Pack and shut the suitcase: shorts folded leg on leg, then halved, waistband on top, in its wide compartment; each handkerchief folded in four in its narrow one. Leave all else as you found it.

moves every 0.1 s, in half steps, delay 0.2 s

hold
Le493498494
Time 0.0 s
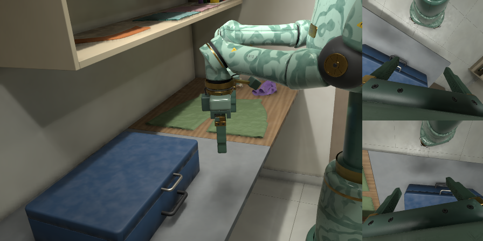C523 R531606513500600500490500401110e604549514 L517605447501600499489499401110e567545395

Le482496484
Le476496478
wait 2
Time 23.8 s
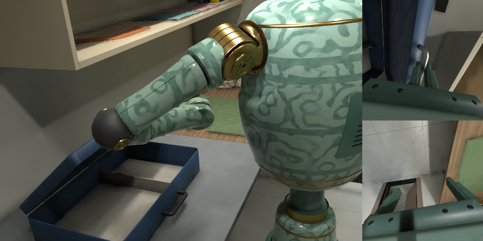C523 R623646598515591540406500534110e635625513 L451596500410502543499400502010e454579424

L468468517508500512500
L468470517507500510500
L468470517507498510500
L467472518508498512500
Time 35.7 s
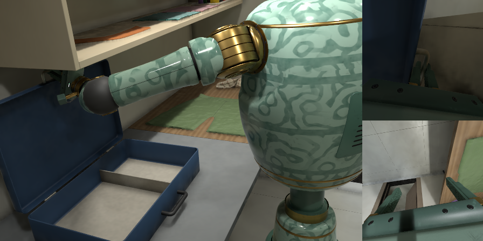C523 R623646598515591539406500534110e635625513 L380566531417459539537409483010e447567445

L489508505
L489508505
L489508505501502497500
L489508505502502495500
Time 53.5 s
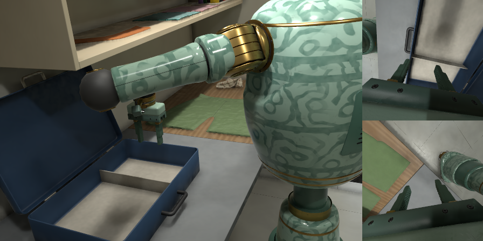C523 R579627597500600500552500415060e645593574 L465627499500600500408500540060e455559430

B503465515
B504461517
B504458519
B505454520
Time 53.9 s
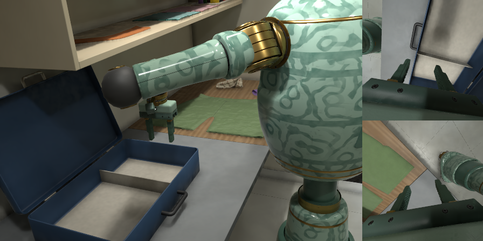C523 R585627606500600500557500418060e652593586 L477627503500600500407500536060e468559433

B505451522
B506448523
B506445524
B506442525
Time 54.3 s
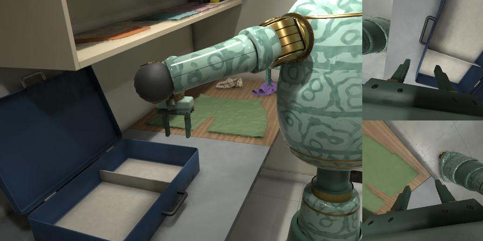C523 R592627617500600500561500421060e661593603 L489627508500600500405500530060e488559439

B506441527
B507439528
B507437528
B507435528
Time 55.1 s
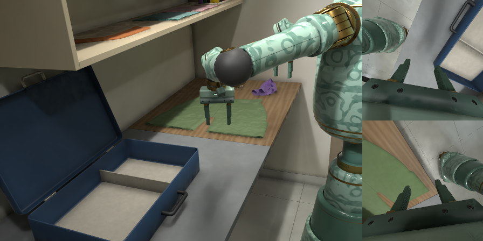C523 R609627651500600500573500432060e679593649 L525627527500600499401500515060e535559458

B508435529
B507435529
B507436528
B507438527
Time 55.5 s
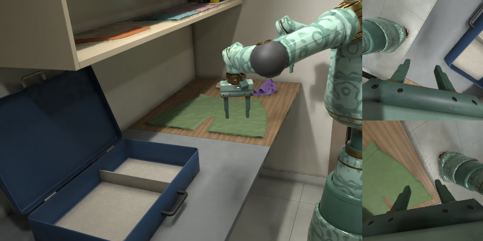C523 R615627672500600500579499439060e685593674 L544627541500600499400500505060e558559471

B506440527
B506442526
B506444525
B506447523
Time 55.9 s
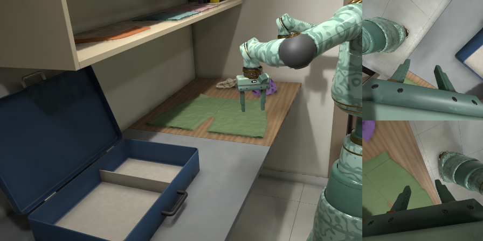C523 R620627690500600500584500446060e689593698 L560627554500600499400500497060e579559486

B505450522
B505452521
B505456520
B504460518
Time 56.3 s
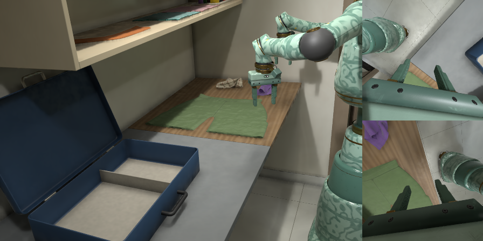C523 R622627706500600500588500452060e691593718 L571627566500600499401500490060e596559499

B503463516
B503467514
B503471513
B502476511
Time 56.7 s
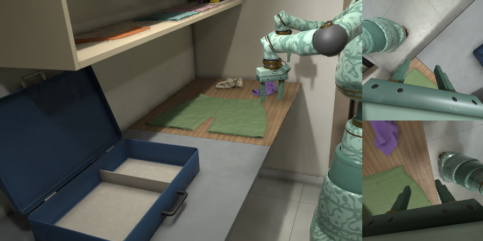C523 R623627716500600500590499456060e691593733 L579627574500600499401500485060e607559509

B502480509
B502485506
B501489505
B500494503
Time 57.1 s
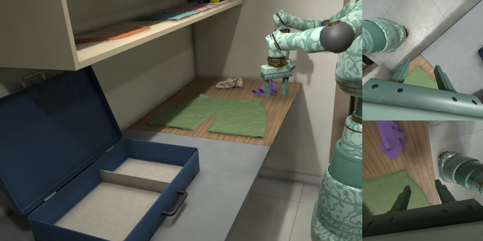C523 R624627723500600500591500458060e691593741 L584627579500600499402500482060e613559515

hold
hold
hold
hold
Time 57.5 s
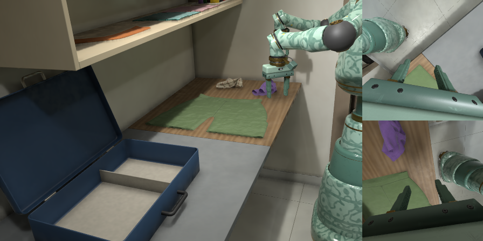C523 R624627725500600500591500459060e691593742 L585627581500600499402500482060e614559516

hold
hold
hold
hold
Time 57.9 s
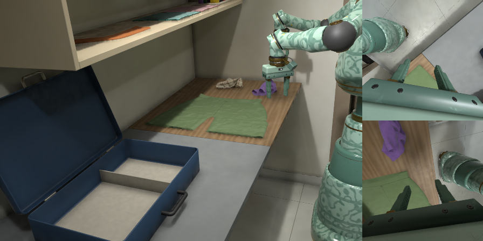C523 R624627725500600500591500459060e691593742 L585627581500600499402500482060e614559516

R500506500e500490513 L500506500
R500518500e500482529 L500518500e500524500
R501532502e500488533 L500532500e500542500
R501544502e500500529 L502546499e500550500
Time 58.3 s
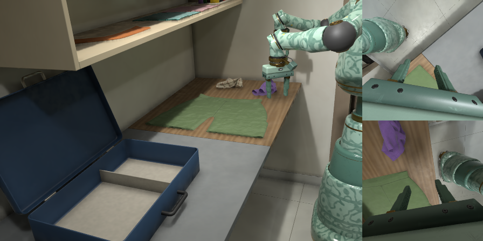C523 R624628725500600500591500459060e691591745 L585628581500600500402500482060e614561516

R500552500e500512522 L502552499e498550501
R500550500e498518519 L500550500e498548501
R502544499e496522515 L500544500e497546499
R500538500e496524515 L500538500500500500500e497542499
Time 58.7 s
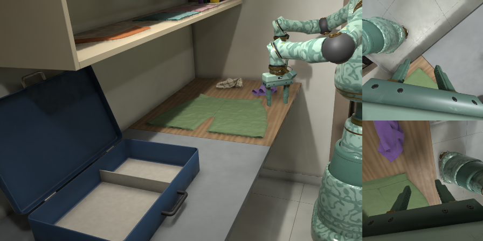C523 R624639725501600500591499459060e691593750 L585639581500600499402500482060e614572516

R500540500e495526513 L503540501e497544499
R502542499e495528513 L503542501e497546499
R502542499e495528513 L500542500e497546499
R500542500e495526513 L500542500e497544499
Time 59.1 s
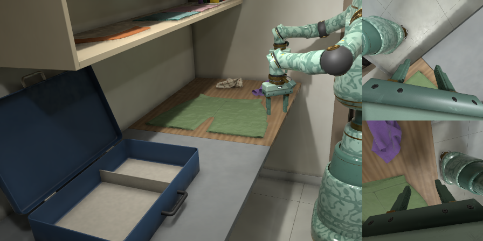C523 R624648725501600500591500459060e690598753 L585648581500600499402500482060e613581516

R500536500e495522513 L502538499e499542498
R500526500e493518514 L502528499e498536496
R502512499e495506513 Le500524496
hold
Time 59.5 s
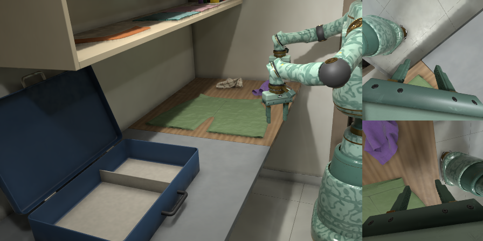C523 R624656725500600500591500459060e689603756 L585657581500600499402500482060e613590516

hold
R502500499
hold
R500502500500500500480 L498502501500500500480
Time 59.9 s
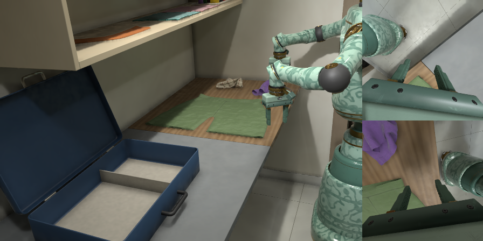C523 R624657725500600500591500459060e689603757 L585657581500600499402500482060e613591515

R486510502 L494510520500510500500
R463520506 L490520549500524500500
R450530511500502500500 L483528568500530500500
R448532511 L481530571501532502500
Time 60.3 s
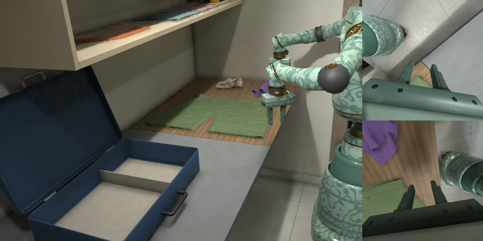C523 R622658725500600500591500459040e686605755 L584659584500600499401500487040e610595519

R447530510 L482530570501534502500
R449528509 L484530569501534502500
R447528510 L482530570503532501500
R447530510501502502500 L482530570502532499500
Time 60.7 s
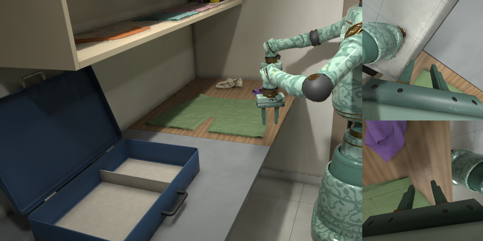C523 R610665727501600500591499458040e678608750 L580665599500600499401500512040e602606533

R447530510 L482528570501532502500
R450530511 L484528569501532502500
R464536508 L488536550501524502500
R484546503 L494546520
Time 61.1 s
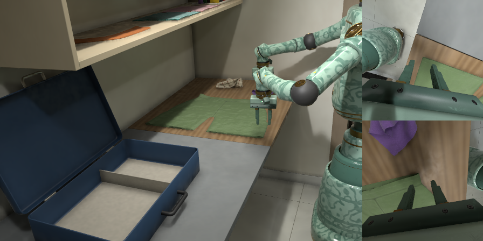C523 R599672730501600499591499458040e669611743 L577672614500600500406500535040e598614547

R498552501 L501552502
R502552499 L501552497
R500536500 L502538499
R500516500501500502500
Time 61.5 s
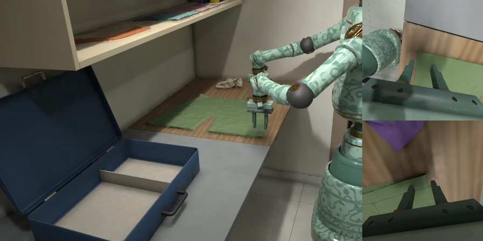C523 R596683730501600500591499458040e667616738 L575683619500600500409500542040e599619551

R500500500
hold
hold
hold
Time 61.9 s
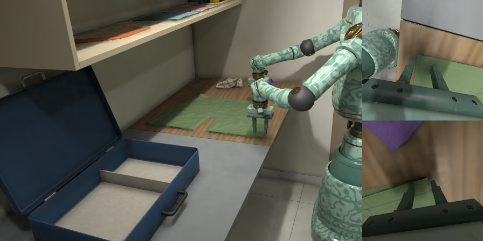C523 R596685730500600500591500458040e667617738 L576685619500600500409500542040e600620551

R500502500 L500502500
R501510497 L500510500
R500516496 L500516500
R499512498 L502512499
R500506500 L502504499
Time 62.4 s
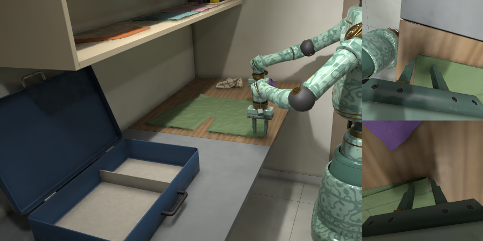C523 R595687730500600500591500458040e666618737 L575688619500600500409500542040e600621552

R502502499 L500502500
R502502499 L500502500
L501502502
R500502500 L502502499
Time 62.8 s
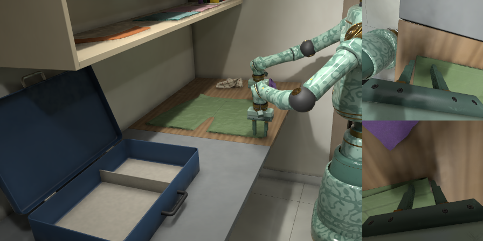C523 R595688730500600500591500458040e666618737 L575689619500600500409500542040e601622552

L502504499
R502502499 L500504500
L500504500
R502502499500500500460 L500504500500500500490
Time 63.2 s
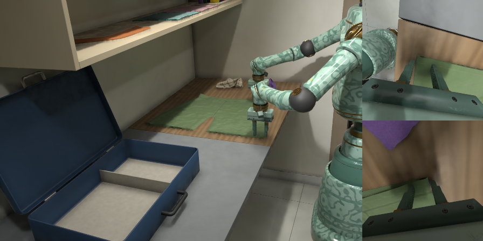C523 R595688730500600500591500458040e666618736 L575689619500600500409500542040e601622552

L500502500500500500490
L502502499499500498490
L502502499499500498490
L502504499500500500490
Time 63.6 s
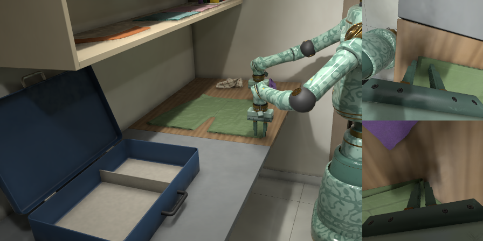C523 R595688730499600500591501458003e666618737 L575689619500600500409500542023e601622552

L499504498500500500490
L501502497500500500493
L501502497500500500494
R501502502
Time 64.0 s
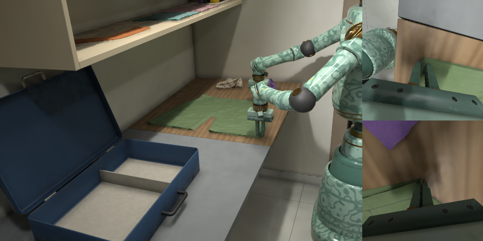C523 R595688730500600500591500458003e666618737 L576689619500600501409499542004e601622552

hold
hold
hold
hold
hold
hold
hold
hold
hold
hold
L500504500
hold
L500502500
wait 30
R501498502 L501498497
R501492502 L501492497
R501480502 L500480500
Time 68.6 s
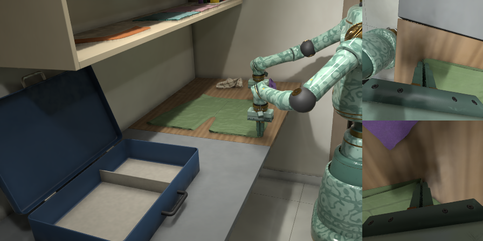C523 R595688730500600500591500458003e666618737 L576689619500600501409499542004e601622552

R502468499 L500468500
R502458499 L500458500
R500456500 L501458497
R500472500 L502472499
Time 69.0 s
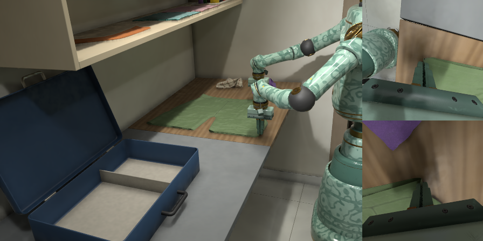C523 R595682730500600500591500458003e667616739 L575683619500600501409499542003e599619551

R503490501
hold
hold
hold
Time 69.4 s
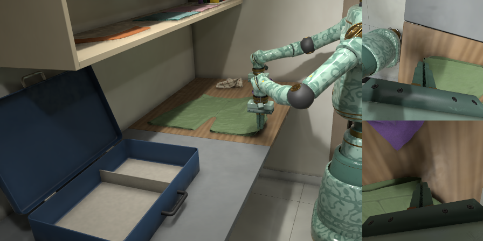C523 R596679730500600500591500458003e667614740 L576680619500600501409499542003e599618550

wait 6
B497500500
B488500500
R502498499 B475500500
B462500500
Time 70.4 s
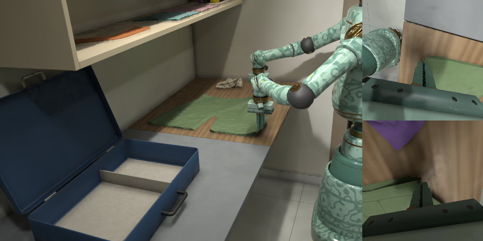C523 R597679729500600500591500458003e669614739 L577680618500600501409500542003e600618549

B452501500
B444501501
B438501501
B436501500
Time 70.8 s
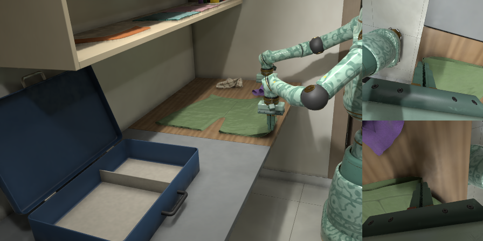C523 R612679722500600500591500458003e686614731 L592680611500600501409500542003e618618541

B437501500
B441500500
B447500501
B457500501
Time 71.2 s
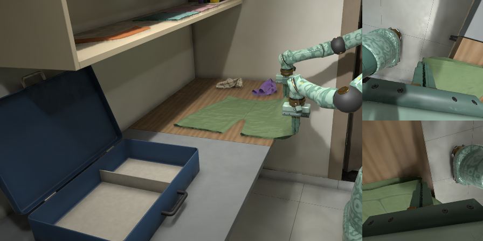C523 R639678709500600500591500458003e711614719 L619680598500600501409499542003e643618530

B468500500
B480500500
hold
hold
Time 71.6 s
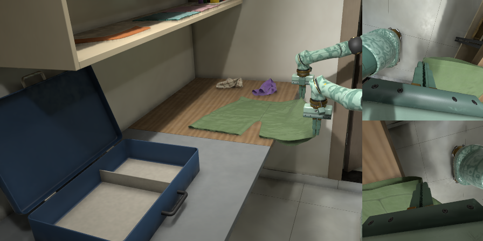C523 R652678703499600500591501458003e724614713 L632679592499600501409499542003e656618523

hold
hold
hold
hold
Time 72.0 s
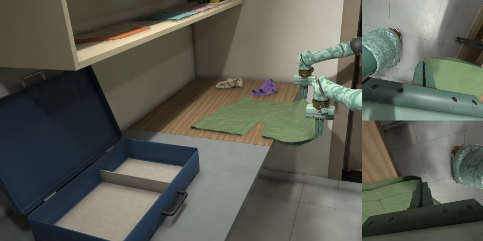C523 R652679703500600500591500458003e724614713 L633680592500600501409500542003e656618523

hold
hold
hold
R496486502 L495466503
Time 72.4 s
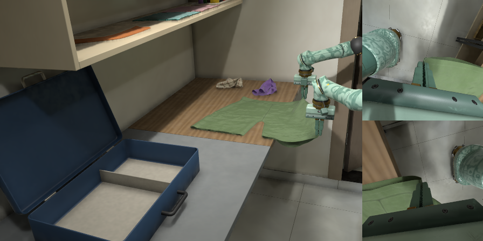C523 R652679703500600500591500458003e724614713 L633680592500600501409500542003e656618523

R491472504 L485434505
R487466506 L477422508498500501500
R489468505 L478424510
R487468506 L475426512
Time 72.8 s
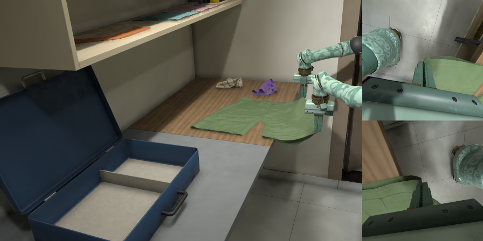C523 R651674704500600500591500458003e723612713 L630669593499600500409499542003e653612524

R487468506 L470428512
R486468504 L467432514
R486470507 L465434514
R484472508 L462436518
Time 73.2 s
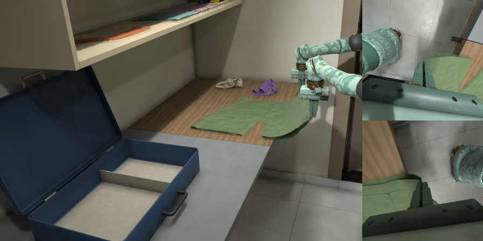C523 R648668705500600500591500458003e720609713 L625655596500600500409499542003e648604528

R482472509 L456438519
R482472509 L452442520
R480472509 L450444521
R479474508 L449448524
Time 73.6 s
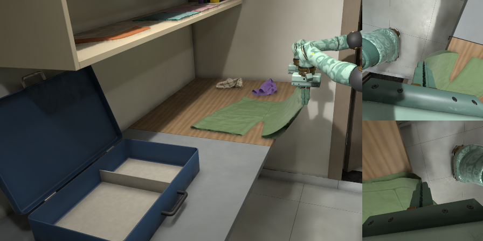C523 R644663707500600500591500458003e717605712 L616642600500600500409500542003e644596535

R478476510 L445452524
R478478510 L443456525
R478480510 L445462524
R487486506 L466476516
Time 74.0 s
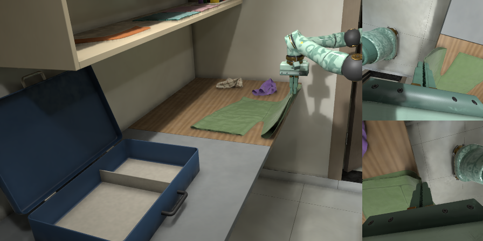C523 R640657709500600500591500458003e712602709 L604631605500600500409500542003e641589546

R496494502
L499498498
hold
hold
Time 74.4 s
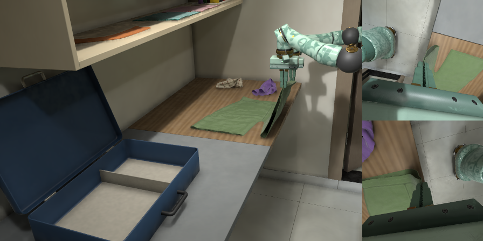C523 R637655710500600500591500458003e710600707 L598627608500600500409500542003e641587551

hold
hold
hold
hold
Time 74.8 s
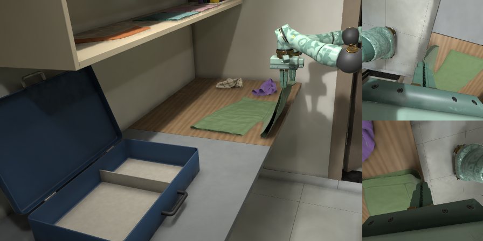C523 R637655710500600500591500458003e710600707 L598627608500600500409500542003e641587551

hold
hold
hold
hold
